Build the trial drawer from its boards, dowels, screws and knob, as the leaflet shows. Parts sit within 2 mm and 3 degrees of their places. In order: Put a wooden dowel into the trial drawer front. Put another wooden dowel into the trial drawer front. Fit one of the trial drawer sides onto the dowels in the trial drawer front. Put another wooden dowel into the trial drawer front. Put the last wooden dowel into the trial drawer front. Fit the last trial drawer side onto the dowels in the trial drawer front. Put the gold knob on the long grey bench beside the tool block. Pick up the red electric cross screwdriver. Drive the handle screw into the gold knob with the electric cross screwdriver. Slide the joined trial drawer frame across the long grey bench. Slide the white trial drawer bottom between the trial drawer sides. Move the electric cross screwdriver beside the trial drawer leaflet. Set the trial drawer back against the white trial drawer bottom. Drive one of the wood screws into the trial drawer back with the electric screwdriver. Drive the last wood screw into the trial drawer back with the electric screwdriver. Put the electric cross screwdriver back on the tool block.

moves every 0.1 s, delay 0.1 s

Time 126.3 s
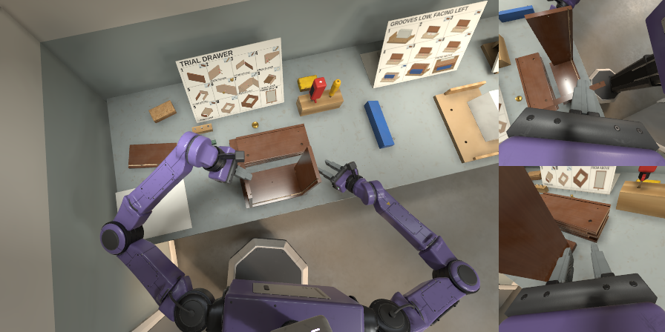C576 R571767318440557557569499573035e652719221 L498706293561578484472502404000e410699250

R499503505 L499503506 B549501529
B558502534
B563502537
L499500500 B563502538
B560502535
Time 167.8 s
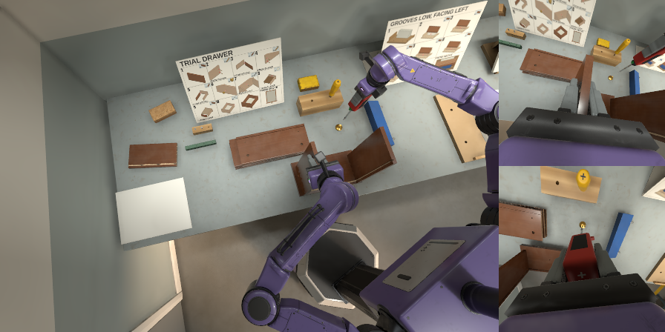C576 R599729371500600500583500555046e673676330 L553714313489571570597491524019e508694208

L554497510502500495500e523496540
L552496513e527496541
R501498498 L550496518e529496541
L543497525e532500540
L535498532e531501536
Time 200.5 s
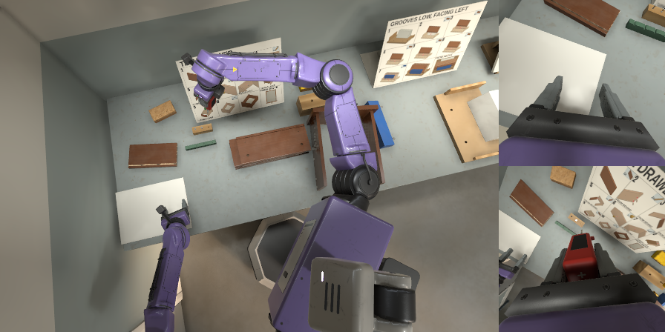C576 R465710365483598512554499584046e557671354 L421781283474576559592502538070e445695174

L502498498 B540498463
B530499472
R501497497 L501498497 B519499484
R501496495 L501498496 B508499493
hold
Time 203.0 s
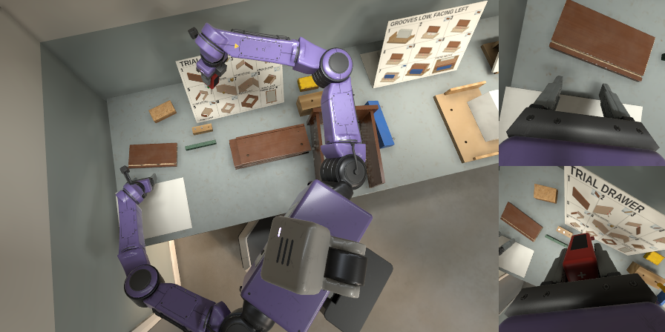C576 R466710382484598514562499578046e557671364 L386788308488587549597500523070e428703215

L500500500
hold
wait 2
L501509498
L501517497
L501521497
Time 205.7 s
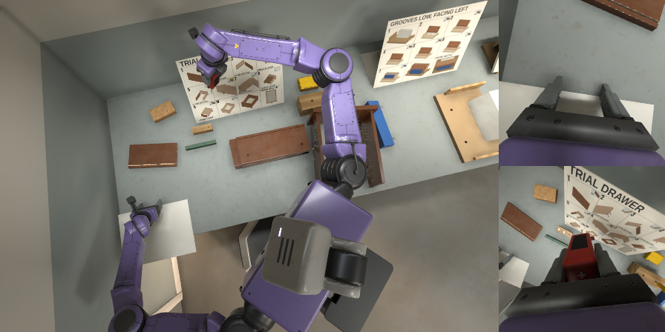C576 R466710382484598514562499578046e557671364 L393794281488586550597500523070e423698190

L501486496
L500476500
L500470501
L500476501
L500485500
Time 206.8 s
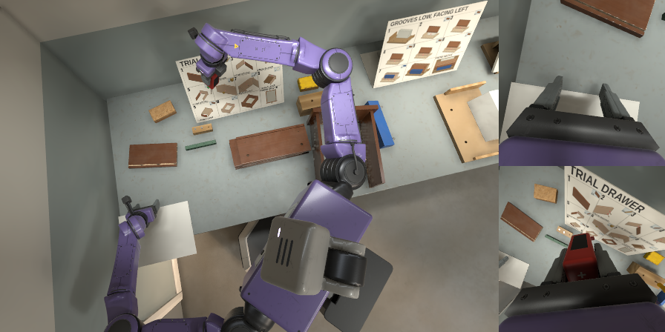C576 R466710382484598514562499578046e557671364 L393785280489587549597499523070e423692187

L526505485506505509500
L539505479509507513500
L545502478511509514500
L546499477511509516500
L546496476512509519500
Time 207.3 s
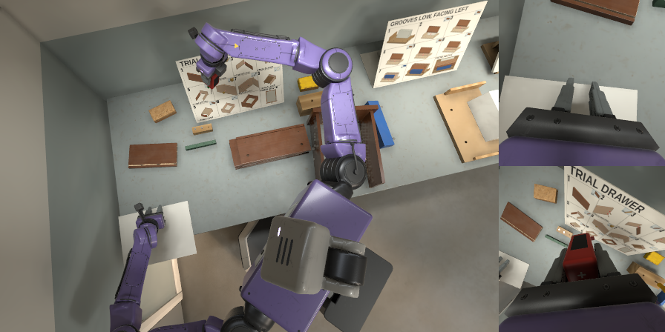C576 R466710382484598514562499578046e557671364 L402787275482581555598509518031e424692178

L545493473513509522500
L545491469514508526500
L545488465514507529500
L546488461514505532500
L546487456513503536500
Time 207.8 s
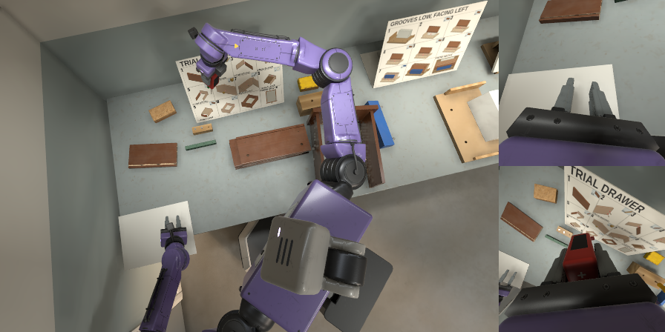C576 R466710382484598514562499578046e557671364 L421785265468564570593536510031e434704156

L547489451511501539500
L547492446508497543500e524521481
L546497442503493547500
L544507441496489551500
L540517443490485553500
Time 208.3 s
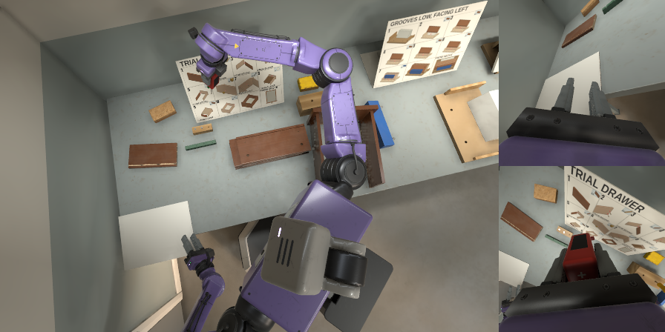C576 R466710382484598514562499578046e557671364 L439782246443532575562577514031e445711145

L531528455484483548500e531564518
L519535469482483540500e533560520
L504535486486487527500e526545519
L493531499491492515500
L490521504
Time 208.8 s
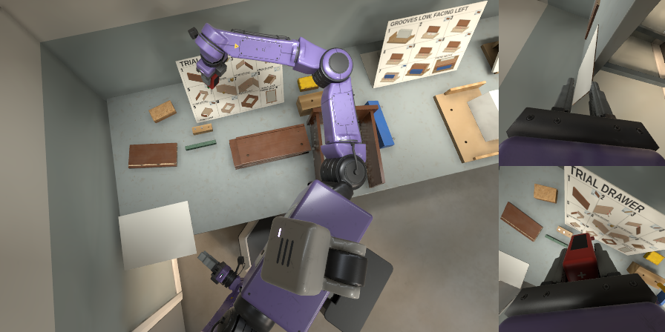C576 R466710382484598514562499578046e557671364 L450791231420502559505600504031e455732151

hold
hold
L499501500499500500500
hold
hold
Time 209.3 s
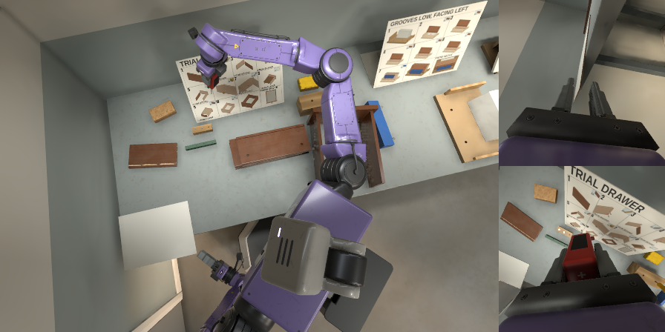C576 R466710382484598514562499578046e557671364 L447796232418500557500600500031e456736154

hold
L493500505
L486500510
L479500514
L476500516
L475500517
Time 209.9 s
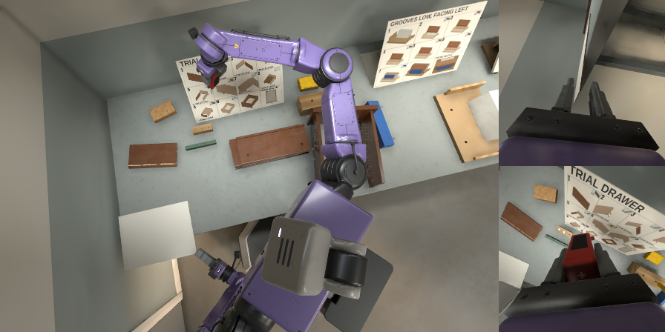C576 R466710382484598514562499578046e557671364 L444796234418500557500600500031e455736155

L475500518
L476500517
L479500515
L485499510
hold
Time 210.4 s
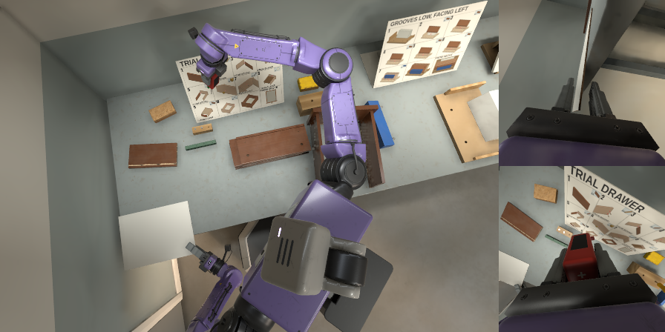C576 R466710382484598514562499578046e557671364 L434796240418500557500600500031e451735159

hold
hold
L500500500
L500500500500499500469
hold
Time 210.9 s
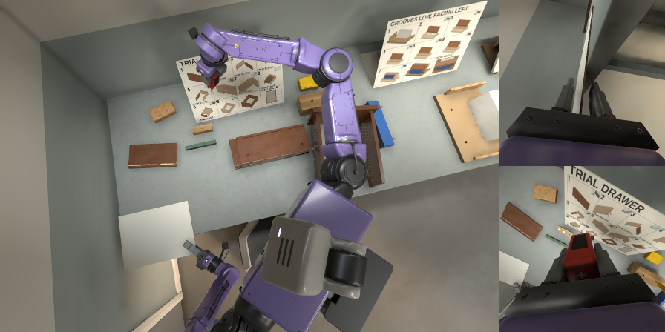C576 R466710382484598514562499578046e557671364 L432796242418500557500600500030e450735160

hold
hold
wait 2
L501489496e500494490
L505476495500501500500e499487483
L519465500500505500500
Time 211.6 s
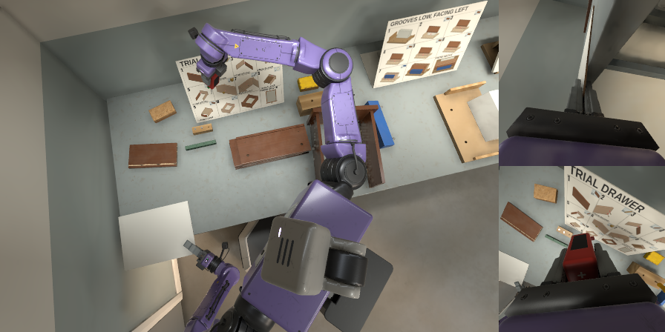C576 R466710382484598514562499578046e557671364 L432795242417501556500600500007e450735160

L536461508501509501500
L551460517501513501500
L560461522501515501500
L563461524501516501500
L562464523501516501500e506504498
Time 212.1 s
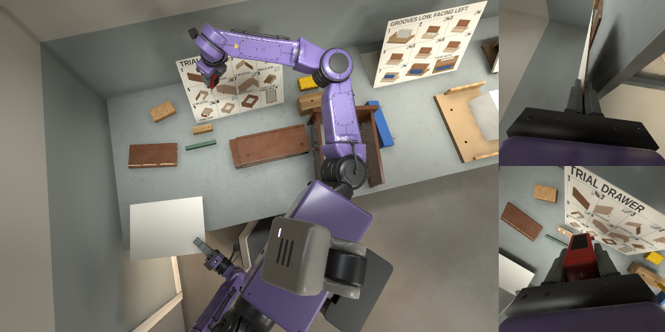C576 R466710382484598514562499578046e557671364 L447780246426501567501600499007e450730154

L554469520501514501500
L543475516501511501500
L527484510
L514491505
hold
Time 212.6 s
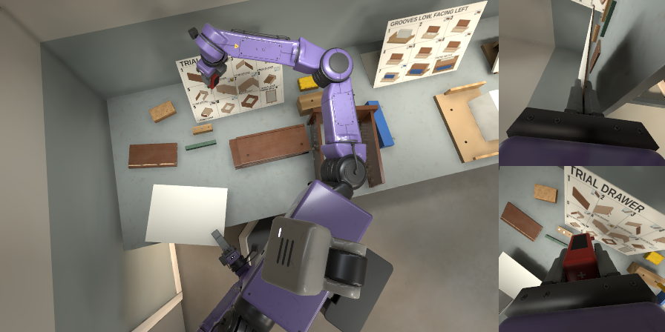C576 R466710382484598514562499578046e557671364 L465770253437501578501600499007e451731154

hold
hold
L500499500501500501500
B496500495
B490500485
B482500472
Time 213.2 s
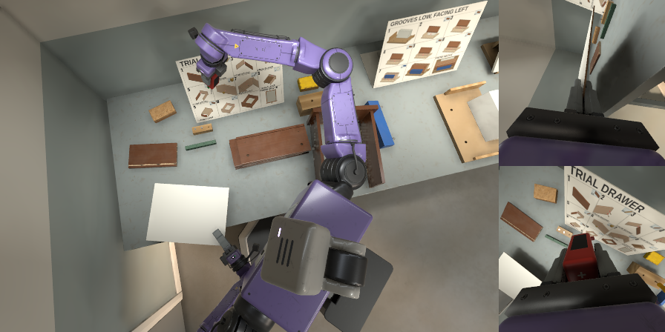C576 R467710382484598514563499578046e558671363 L466770254438501578501600500007e452732154

R505497499 L503498499 B475501460
L504498499501501502500 B468501450
R505497499 B462502441
B457503434
R502498498 B452503426
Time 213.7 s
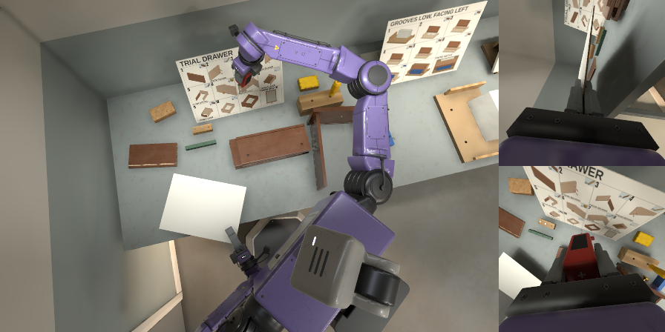C576 R499710384486598516573499568046e587671352 L481770257450500587500600500007e452732160

L501499499 B448504422
B446504418
R502497498 B445504416
B444504417
B445504417
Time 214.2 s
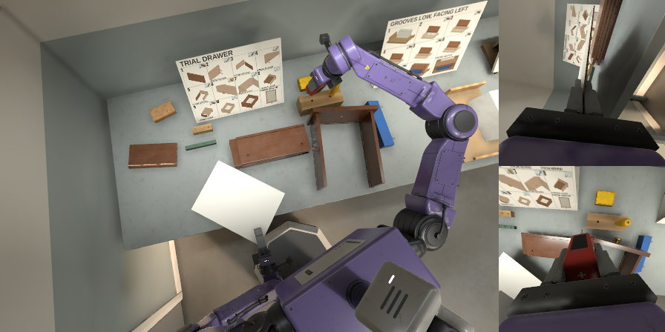C576 R563710373491598519589500546046e638671318 L509770256476500597500600500007e454732171

B447504419
B450504424
B454504430
B459503438
B464502448
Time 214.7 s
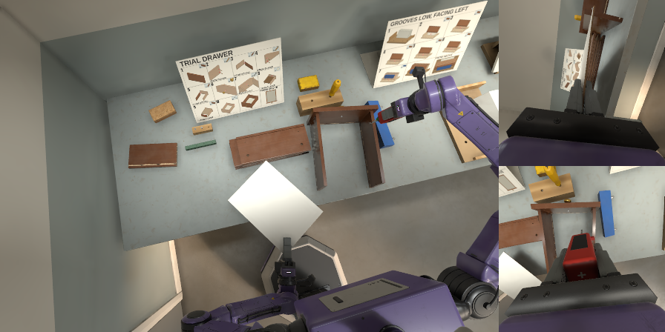C576 R621710344496598521598500519046e677671271 L537770247504500600500600500007e460732181

R497499501 B470502458
R496499501 B478501467
B486501478
L498500501 B493501490
R497500503
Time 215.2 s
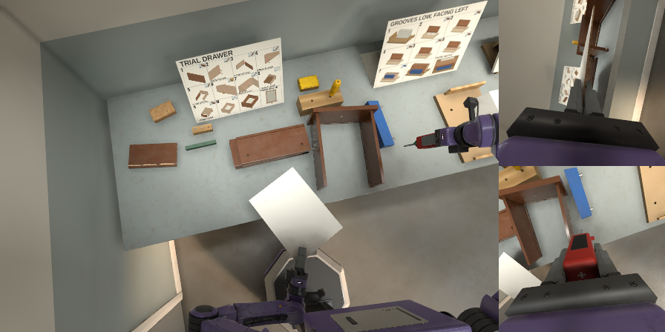C576 R646709323499598522600499505046e692671243 L549770239518500598500600500007e464732184

R498500502
L499499500501499500500
hold
hold
hold
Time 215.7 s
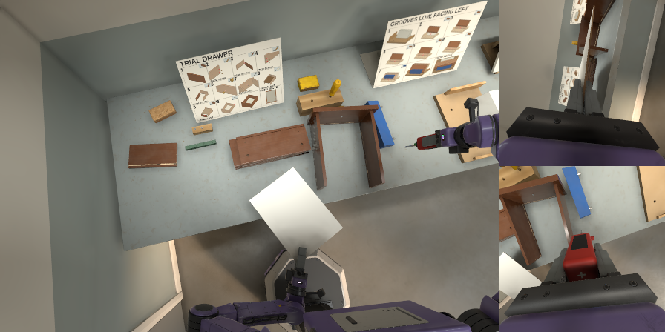C576 R646710323500598521600499504046e692671243 L549770239518500598500600500007e464732184

hold
hold
hold
hold
L512497492506505504500 B500500500
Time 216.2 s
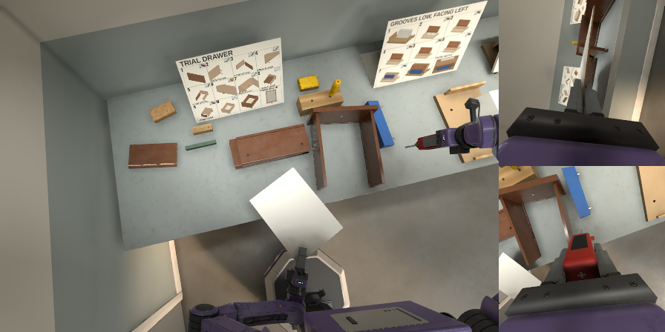C576 R646710323500598521600499504046e692671242 L549770239518500598500600500007e464732184

L525496484510510507500
L539497477513516510500
L547502475513520510500
L551509476511524509500
L553517478508526508500e515512517
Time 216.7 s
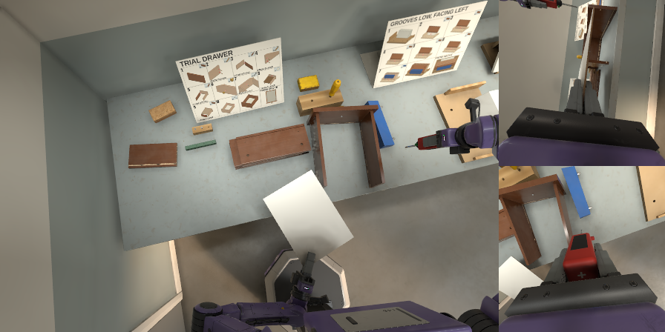C576 R646710323500598521600499504046e692671242 L559769234532492594492599511007e467735185

L553524481504528506500e515510521
L552529484501527505500e518510524
L550533485496525502500e522512525
L547535486491520499500
L540536491485512495500
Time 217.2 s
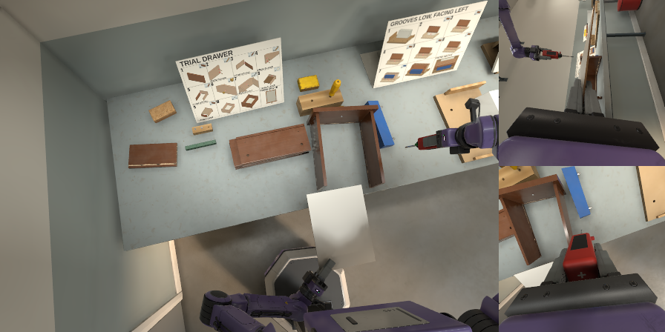C576 R646710323500598521600499504046e692671242 L580778227564491576490597520007e474739194

L530534498482505492500
L518530508486500493500
L509524514492499495500
L503516514497499497500
hold
